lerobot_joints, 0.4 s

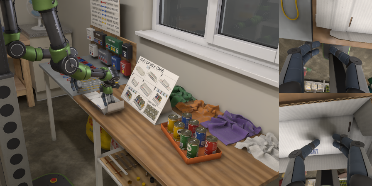R joints -10 5 66 42 -66 89, 464 -87 819, 0 -2 -100, -10 -99 1, 33, tips 0 -23 145, 12 26 147, -12 26 147. L joints -2 -8 88 37 -85 81, 389 151 861, 1 5 -100, -10 -99 -5, 25, tips 0 19 143, 12 -22 145, -12 -23 145. Torso joints 816. Base. Camera -440 -1438 1638, 59 69 -41, 76 -65 1
{"right_j1.pos": -9.9, "right_j2.pos": 5.5, "right_j3.pos": 65.6, "right_j4.pos": 41.9, "right_j5.pos": -65.6, "right_j6.pos": 89.5, "right_grip.pos": 26, "right_thumb_x.pos": 0.0, "right_thumb_y.pos": -23.4, "right_thumb_z.pos": 145.0, "right_index_x.pos": 11.5, "right_index_y.pos": 26.2, "right_index_z.pos": 146.7, "right_middle_x.pos": -11.5, "right_middle_y.pos": 26.3, "right_middle_z.pos": 146.6, "left_j1.pos": -2.0, "left_j2.pos": -7.8, "left_j3.pos": 88.1, "left_j4.pos": 37.2, "left_j5.pos": -84.6, "left_j6.pos": 81.0, "left_grip.pos": 19, "left_thumb_x.pos": 0.0, "left_thumb_y.pos": 19.0, "left_thumb_z.pos": 142.7, "left_index_x.pos": 11.5, "left_index_y.pos": -21.9, "left_index_z.pos": 145.1, "left_middle_x.pos": -11.5, "left_middle_y.pos": -23.4, "left_middle_z.pos": 145.1, "t1.pos": 816.4, "forward.pos": 0.0, "left.pos": 0.0, "turn_left.pos": 0.0}

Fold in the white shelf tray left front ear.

{"right_j1.pos": -10.9, "right_j2.pos": 5.9, "right_j3.pos": 62.6, "right_j4.pos": 40.6, "right_j5.pos": -62.9, "right_j6.pos": 89.6, "right_grip.pos": 38, "right_thumb_x.pos": 0.0, "right_thumb_y.pos": -39.1, "right_thumb_z.pos": 149.0, "right_index_x.pos": 11.5, "right_index_y.pos": 25.9, "right_index_z.pos": 146.8, "right_middle_x.pos": -11.5, "right_middle_y.pos": 25.9, "right_middle_z.pos": 146.8, "left_j1.pos": -1.8, "left_j2.pos": -6.5, "left_j3.pos": 83.4, "left_j4.pos": 37.4, "left_j5.pos": -82.1, "left_j6.pos": 78.9, "left_grip.pos": 29, "left_thumb_x.pos": 0.0, "left_thumb_y.pos": 28.0, "left_thumb_z.pos": 145.6, "left_index_x.pos": 11.5, "left_index_y.pos": -25.5, "left_index_z.pos": 146.6, "left_middle_x.pos": -11.5, "left_middle_y.pos": -26.3, "left_middle_z.pos": 146.6, "t1.pos": 814.9, "forward.pos": 0.0, "left.pos": 0.1, "turn_left.pos": 0.0}
